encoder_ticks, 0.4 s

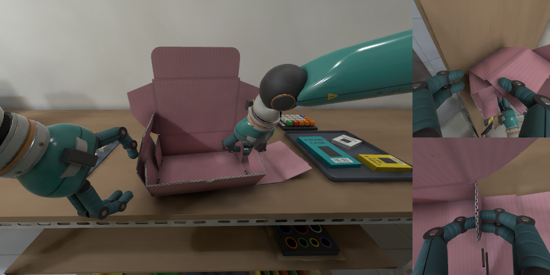R joints 75 42 -83 89 -133 56 -18, 580 -98 29, 52 11 -85, 13 -99 -5, 0, tips 0 -10 128, 12 5 129, -12 5 129. L joints 29 51 -39 132 -151 72 55, 424 146 76, 60 -29 -75, 76 -9 64, 58, tips 0 38 136, 12 -37 138, -12 -36 137. Torso joints 489. Base. Head 0 28. Camera 198 0 275, 88 0 -47, 0 -100 0
2899,2524,1108,3062,539,2681,1839,0,0,-10,128,12,5,129,-12,5,129,2374,2634,1606,3548,335,2865,2678,58,0,38,136,12,-37,138,-12,-36,137,489,0,0,2048,2049,2367

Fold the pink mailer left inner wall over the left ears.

2891,2515,1102,3045,542,2671,1832,0,0,7,117,12,-9,121,-12,-9,120,2441,2560,1572,3487,312,2909,2696,57,0,38,137,12,-37,138,-12,-37,138,488,0,0,2048,2050,2367
